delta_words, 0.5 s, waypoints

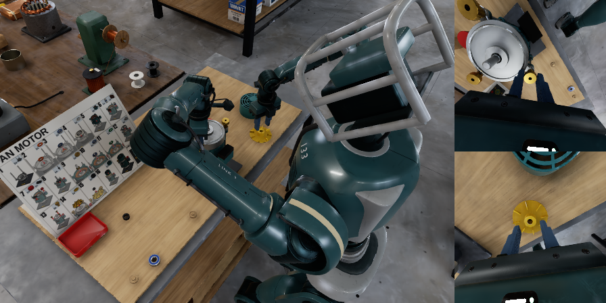R 159 910 919, 0 100 1, 85 0 53, 40. L -63 747 671, -1 100 0, 5 0 -100, 25. Base. Camera 979, 2 76 65, 100 -3 0

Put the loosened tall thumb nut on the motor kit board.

R right 0 L up 5 away 1 tipaway 1 ccw 41 tipright 1 close 25 B500500500
